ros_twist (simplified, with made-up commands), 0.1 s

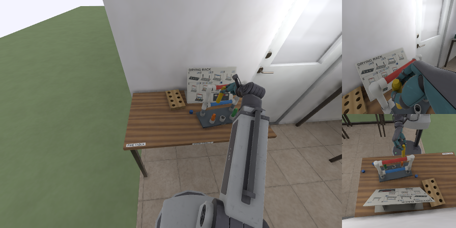R 685 -62 314, 44 57 -70, 79 -62 -1, 20, tips 15 30 122, 23 65 123, 6 65 123, -8 29 64, -17 31 56. Base. Camera 32 180 776, 67 8 -74, 12 -99 0

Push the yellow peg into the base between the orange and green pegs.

twist: {linear: {x: 0.031, y: -0.114, z: -0.200}, angular: {x: 0.00, y: 0.00, z: 0.00}}
gripper: {position: 0.005}
thumb: {thumb_x: 0.000, thumb_y: 0.000, thumb_z: 0.000}
index: {index_x: 0.000, index_y: 0.000, index_z: 0.000}
middle: {middle_x: 0.000, middle_y: 0.000, middle_z: 0.000}
ring: {ring_x: 0.000, ring_y: 0.000, ring_z: 0.000}
little: {little_x: 0.000, little_y: 0.000, little_z: 0.000}
cmd_vel: {linear: {x: 0.000, y: 0.000}, angular: {z: 0.00}}
